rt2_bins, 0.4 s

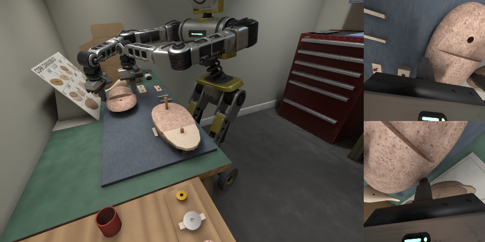R 566 -210 863, -10 -24 -97, 81 55 -21, 0. L 425 -145 878, 0 0 -100, 96 -29 0, 0. Base. Camera 746 643 1197, -52 -66 -54, -76 65 -6

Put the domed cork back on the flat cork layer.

0 120 137 162 127 128 89 255 129 153 160 128 127 87 255 128 128 128
